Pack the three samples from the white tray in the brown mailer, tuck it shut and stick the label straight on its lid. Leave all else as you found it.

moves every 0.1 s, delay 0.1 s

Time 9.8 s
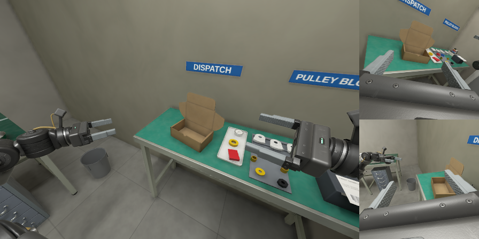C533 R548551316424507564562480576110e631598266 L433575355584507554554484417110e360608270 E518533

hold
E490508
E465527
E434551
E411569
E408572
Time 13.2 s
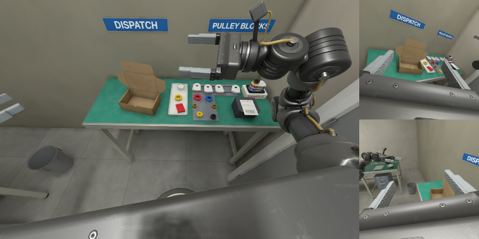C554 R503542333403507523521480596110e600588326 L382566314550507586586484451110e356600206 E491554

R500479500e500479500 L500479500e500479500
R500479500e500479500 L500479500e500479500
R500479500e500479500 L500479500e500479500
R500480500e500480499 L500480499e501480500
R500478500e500478500 L500478499e500479500
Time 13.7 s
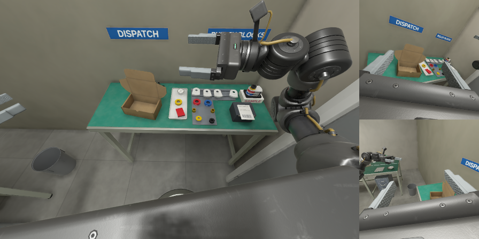C554 R503542333403507523521480596110e600588326 L382566314550507586586484451110e356600206 E491554

R500479500e500479500 L500478500e500479500
R500480499e500480500 L500480500e500479500
R500479500e500479500 L500479500e500479500
R501479500e500479500 L500479500e500479500
R501480500e500481499 L501480500e500480500
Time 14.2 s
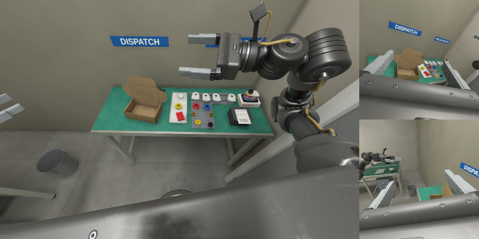C554 R503542333403507523521480596110e600588326 L382566314550507586586484451110e356600206 E491554

R500480500e500480499 L501480500e500480500
R500479500e500479500 L500479500e500479500
R500480500e500480500 L500480500e500480500
R500482499e500482499 L500482500e501481499
R500486500e500486497 L500486500e503483498
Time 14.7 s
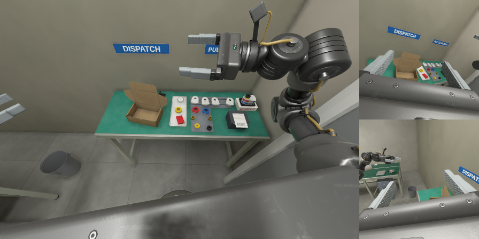C554 R503542333403507523521480596110e600587326 L382566314550507586586484451110e356599206 E491554

R500490500e500491497 L500490500e503488499
R500494500
L500498500
R500499500
L500499500
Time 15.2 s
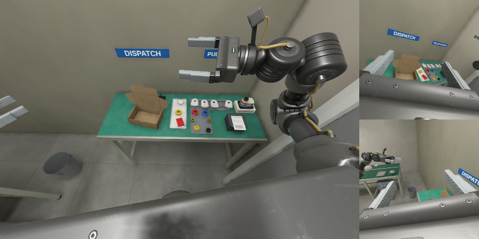C554 R503544333403507523521480596110e600590325 L382568314550507586586484451110e357601206 E491554

hold
hold
B501500501
B504500510
B510500525
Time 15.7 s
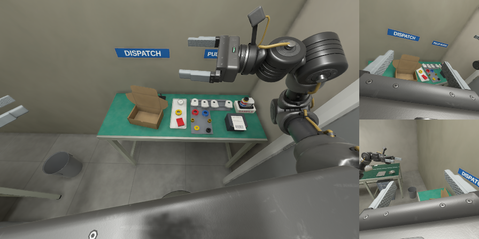C554 R503543333403507523521480596110e600590325 L382567314550507586586484451110e357601206 E491554

L498500501 B517501542
R497501503 L497501501 B522501554
R496501503 B526501563
L498501501 B528502567
B529502570
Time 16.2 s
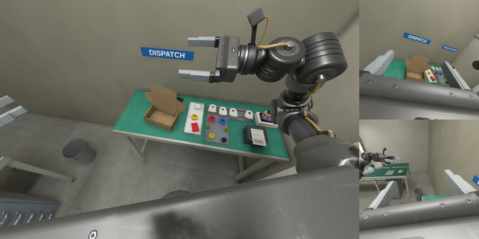C554 R502544333403507523521480596110e603590321 L382568314550507586586484451110e357601207 E491554

B527502566
B524501557
B519501546
B513501532
B507500517
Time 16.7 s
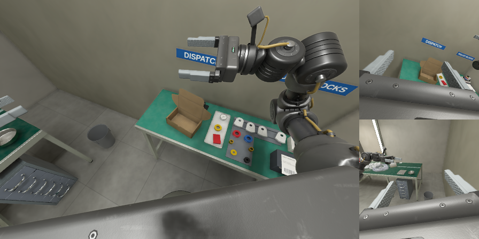C554 R502544333403507522521480596110e602590323 L382568314550507586586484451110e357601206 E491554

R503499497 L503498499
hold
hold
hold
hold
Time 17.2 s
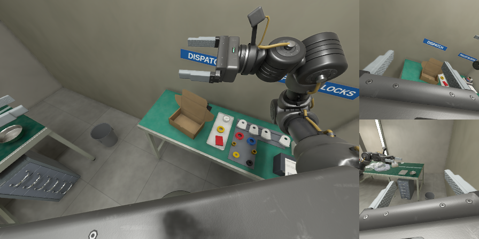C554 R503544333403507522521480596110e599590325 L382567314550507586586484451110e356601206 E491554

hold
hold
hold
R507511504498501498462e517500491
R514524510496502495500e529503483
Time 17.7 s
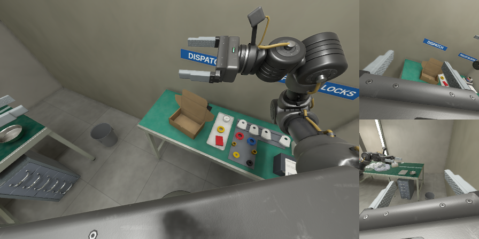C554 R503544333403507523521480596110e600590325 L382567314550507586586484451110e357601206 E491554

R522538516495503492500
R527546519493504491500e535509472
R529551520492505490500e538505469
R530551520493506490500
R530552518493506490500
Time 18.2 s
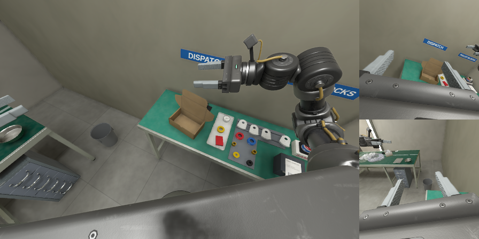C554 R515566342407524527525487596072e617594313 L382567314550507586586484451110e357601206 E491554

R529552516493506490500
R530552515493507490500
R531553514493508491500
R531552512494508492500
R531551510494508492500
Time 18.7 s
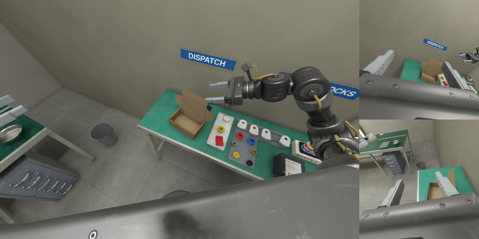C554 R531593350416543534535494594072e628598298 L382567314550507586586484451110e357601206 E491554

R531552510494509492500
R531552510494509493500
R531553510495509493500
R531553511495508493500e502511481
R530553510494508493500
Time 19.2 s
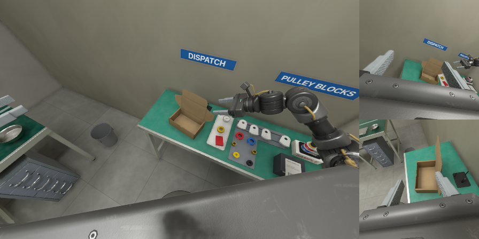C554 R547620355428557540548498588072e634602285 L382567314550507586586484451110e357601206 E491554

R530552510494508493500
R530553510494508492500
R530553510494508492500
R530552511494509492500
R530554510494510492500
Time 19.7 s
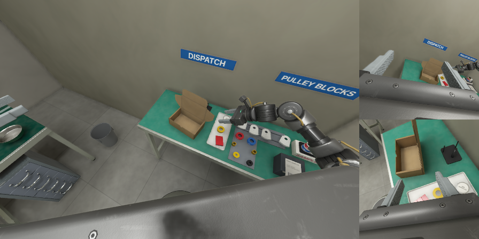C554 R561645360440568542558500581072e633607279 L382567314550507586586484451110e357601206 E491554

R528553510494510492500e489514499
R524552509494509492500e486515502
R515544508495507494500
R508533506497504496500
R503517503499502498500
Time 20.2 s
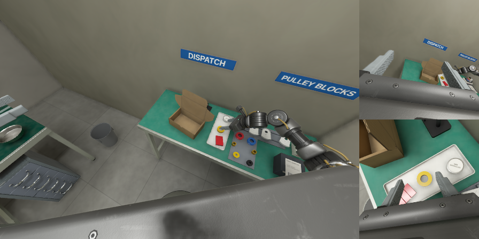C554 R574672365456579542570501571072e628613278 L382567314550507586586484451110e357601206 E491554

hold
R500500500
hold
hold
hold
R498509503
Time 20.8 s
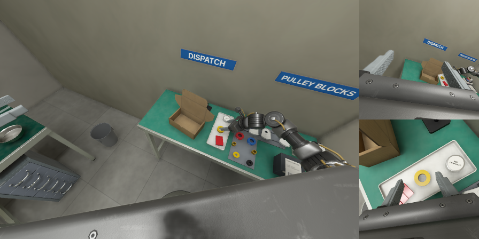C554 R575676366459581542571500570072e626614279 L382567314550507586586484451110e357601206 E491554

R497519505
R495528506
R495531507
R495526505
R496519503
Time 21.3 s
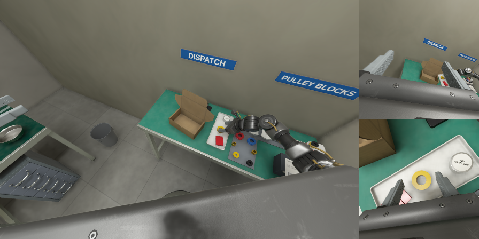C554 R573687368458581542571500570072e621618281 L382567314550507586586484451110e357601206 E491554

R498511502
R498508501
hold
R500501501
hold
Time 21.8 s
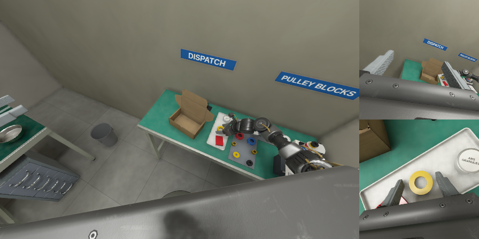C554 R572693369458581542571500570072e617620282 L382567314550507586586484451110e357601206 E491554

hold
hold
R500500500500500500475
hold
hold
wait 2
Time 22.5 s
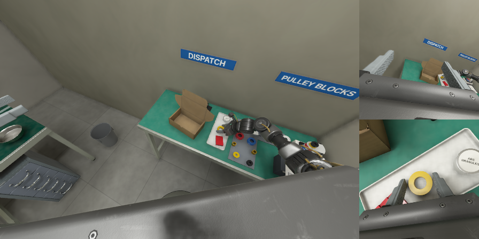C554 R572693369458581542571500570052e617620283 L382567314550507586586484451110e357601206 E491554

hold
R501496499
R501488498
R498479495499500499500e507496495
R491470490499499499500e508496494
R481468483499498498500
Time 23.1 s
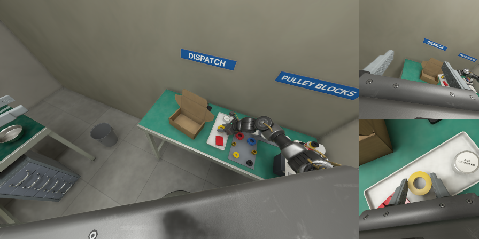C554 R572689368459581542571500570051e619619281 L382567314550507586586484451110e357601206 E491554

R469471478498498498500
R460477477498497497500
R454480479498497497500
R452483485498497497500
R450486491498497497500
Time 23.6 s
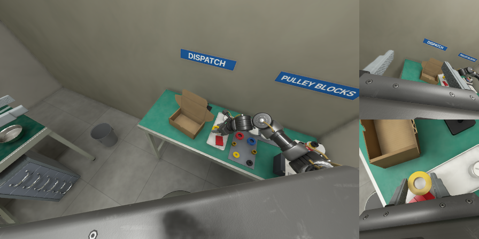C554 R555675358461584539569498573051e619620282 L382567314550507586586484451110e357601206 E491554

R450489501499497497500e463510528
R450491510499497497500
R455494519498496498500
R464497525496496499500
R475504523496496499500
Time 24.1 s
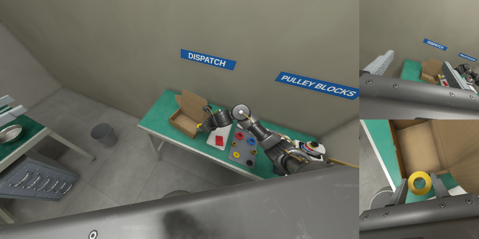C554 R530669360464587534564497577051e601623297 L382567314550507586586484451110e357601206 E491554

R485512516497497500500
R494513508
R499507502
hold
hold
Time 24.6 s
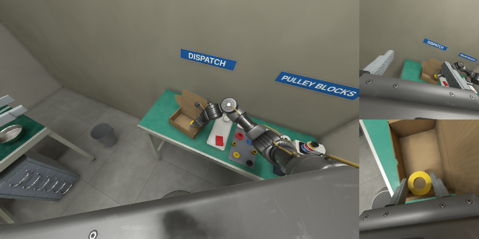C554 R522673367463588529561500579051e592621304 L382567314550507586586484451110e357601205 E491554

hold
R500509501
R499520501
R497530501
R497534502
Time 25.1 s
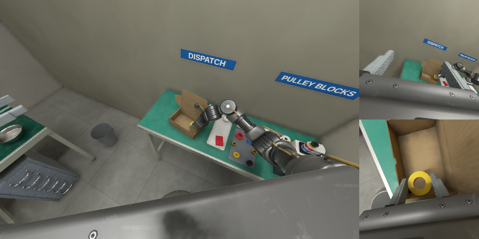C554 R522677368463588528561500579051e591622303 L382567314550507586586484451110e357601206 E491554

R497530502
R498522502e493507494
R499514501
R500509500
R500507500
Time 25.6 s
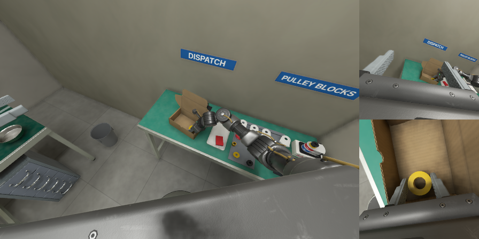C554 R521690368463588529561500579051e588626300 L382567314550507586586484451110e357601206 E491554

R500506501
hold
hold
hold
R500500500500501500513
hold
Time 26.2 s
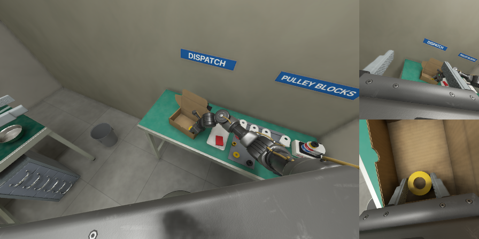C554 R521693369463588529561500579051e587626300 L382567314550507586586484451110e357601206 E491554

hold
hold
hold
hold
R501494499
R503484498501501500500
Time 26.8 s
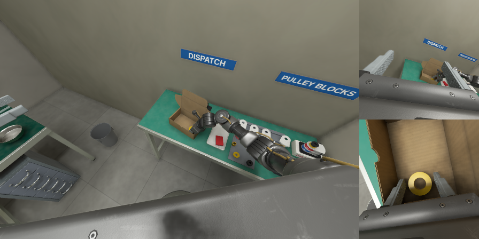C554 R520693369463588529562500579064e587626300 L382567314550507586586484451110e357601206 E491554

R507471497502503500500
R513460494504506500500
R521455490506509500500e526499485
R529457487509513500500e530501477
R537464483509516501500e535502469
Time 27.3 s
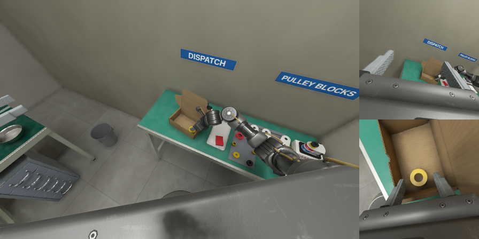C554 R526677366466586537568496573064e595625297 L382567314550507586586484451110e357601206 E491554

R542472478508519502500
R545481479506521504500
R547490483503521505500
R549498496501521505500
R548502513500519504500e517495482
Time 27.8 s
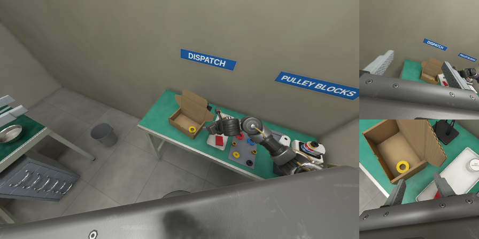C554 R547664357478579557589492546064e614625279 L382567314550507586586484451110e357601206 E491554

R547505527500517503500
R544507534500516502500
R542508538500515501500
R540508539499515501500
R538510539499516501500
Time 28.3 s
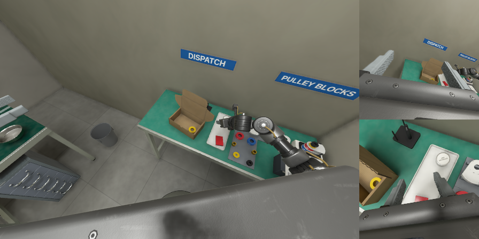C554 R571667369492579561599497517064e619622276 L382567314550507586586484451110e357601206 E491554

R537515538498516502500
R529519531498514502500
R518520521498510501500
R508516511499505500500e490504507
R502507504
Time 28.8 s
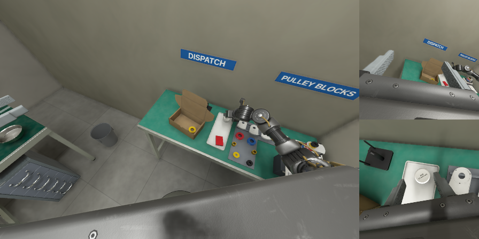C554 R587674386504581559600500493064e614621286 L382567314550507586586484451110e357601205 E491554

hold
hold
hold
R500510503500500500508
R500520506
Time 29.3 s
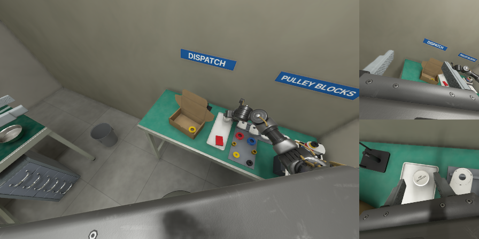C554 R588677388506581559600500490064e613622286 L382567314550507586586484451110e357601206 E491554

R500527508
R501529508
R501525506
R500519505
R500511504
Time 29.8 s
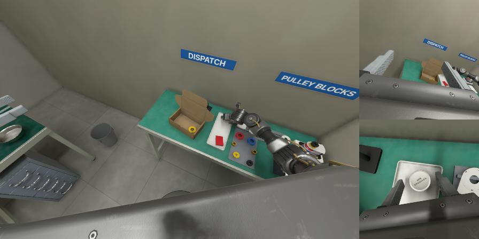C554 R588689391505581559600500490072e609623289 L382567314550507586586484451110e357601206 E491554

R500508502
hold
hold
hold
R500500500500500500476
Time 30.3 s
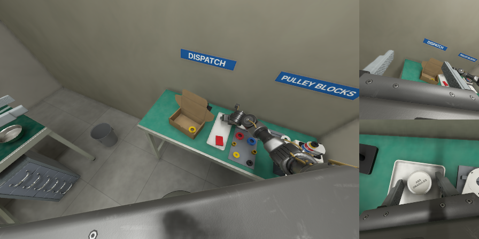C554 R588693392506581559600500490072e607623291 L382567314550507586586484451110e357601206 E491554

hold
hold
hold
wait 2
R500495498500501500497
R499487496
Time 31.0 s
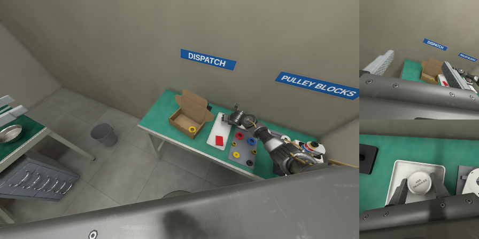C554 R588693392506581559600500490051e607623291 L382567314550507586586484451110e357601206 E491554

R495479488500503500500
R489473477499506500500e508506480
R481473465499508501500e504511474
R475480458500510501500e500513472
R468487455500512500500
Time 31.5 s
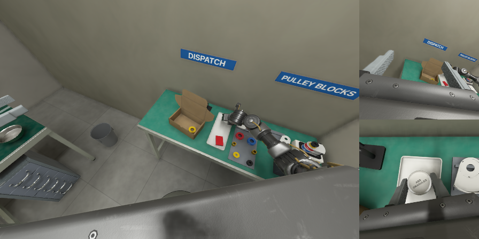C554 R584683383510581558599500483050e610625283 L382567314550507586586484451110e357601206 E491554

R464491456499513500500
R458492460499514501500
R454492467499514501500
R450490478499514500500
R448489492499515500500
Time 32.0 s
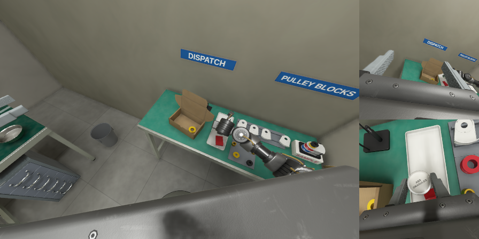C554 R564677362521582553592501461050e607629278 L382567314550507586586484451110e357601206 E491554

R446489507499516500500
R447489519500515501500
R450489526500515501500
R454489531499515500500
R458492533499515500500
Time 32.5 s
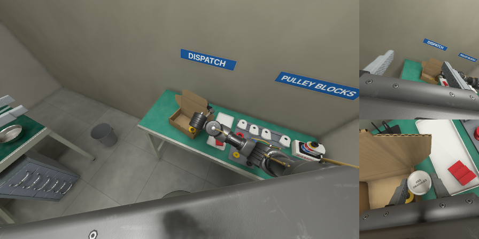C554 R538671366534582545578502438050e584629297 L382567314550507586586484451110e357601206 E491554

R461497534499514500500
R469504529499512500500
R482511519500509500500
R493512509500505500500
R499507503
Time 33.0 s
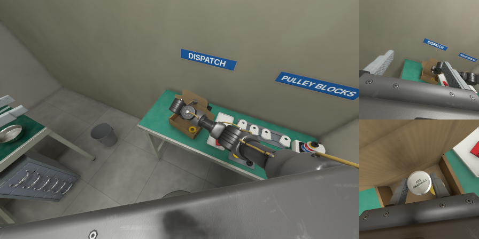C554 R521672381545583534562500421050e555620311 L382568314550507586586484451110e357601205 E491554

hold
hold
hold
R501510501
R503520502
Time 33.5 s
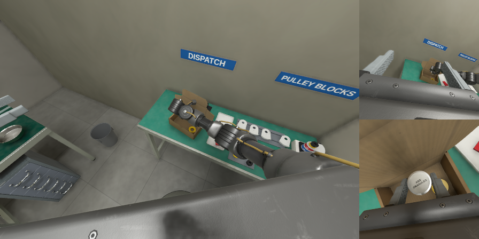C554 R520673382545583534560500420050e553619312 L382567314550507586586484451110e357601206 E491554

R504530503
R505534503
R504530502
R502521502
R501513501
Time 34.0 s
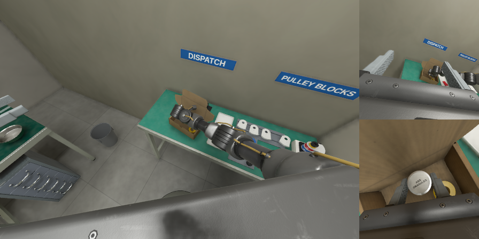C554 R522688384545583534560499420050e549619311 L382567314550507586586484451110e357601206 E491554

R502510501
R501508500
R501505500
R500503500
hold
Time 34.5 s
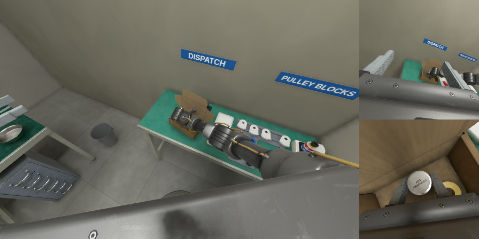C554 R523693384545583534561500420050e546619311 L382567314550507586586484451110e357601206 E491554

R500500500
hold
hold
hold
R500500500500500500513
hold
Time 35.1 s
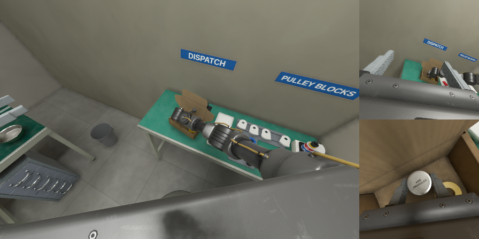C554 R523693384545583534561500420050e546619311 L382567314550507586586484451110e357601206 E491554

R500500500
hold
R500498500
R500488498
R500476496501498500500
R503463490502494500500
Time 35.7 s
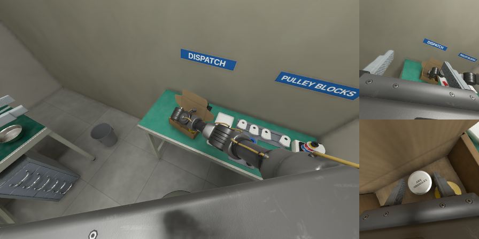C554 R523691384545583534561500420063e547619311 L382567314550507586586484451110e357601206 E491554

R509456482503490499500
R520461473504486498500
R529472466504482497500
R537482463503481496500
R542488463502482496500
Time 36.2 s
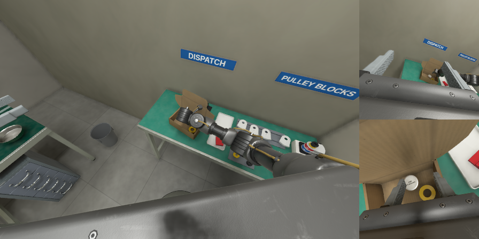C554 R529673374538580547575503434063e573625305 L382567314550507586586484451110e357601206 E491554

R544494464501483498500e569495473
R544498464500483499500
R543501463499483499500
R543503463498482499500
R540506466497482500500
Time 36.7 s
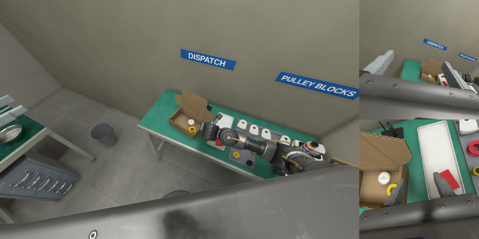C554 R549669356526577558591501458063e609622290 L382567314550507586586484451110e357601206 E491554

R535509471496484501500
R524515482496488501500
R513519492498492500500
R505513500
R502505502
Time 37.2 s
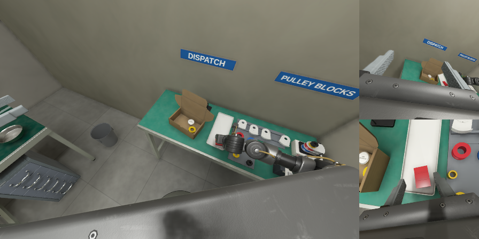C554 R566675343508581559599500485063e628615274 L382567314550507586586484451110e356601206 E491554

hold
hold
hold
hold
R500510503499500500497
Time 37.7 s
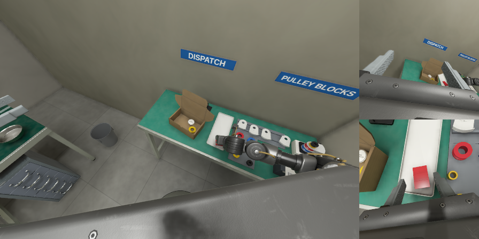C554 R567677343508581559599500486063e629614275 L382567314550507586586484451110e357601206 E491554

R500520506
R500527507
R501529508
R502525506
R501518505
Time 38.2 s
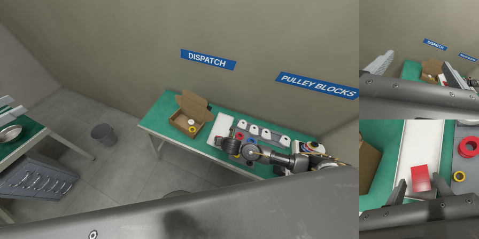C554 R567685345508581558599500486060e626616277 L382567314550507586586484451110e357601206 E491554

R501512503
R500508502
hold
R500501500
hold
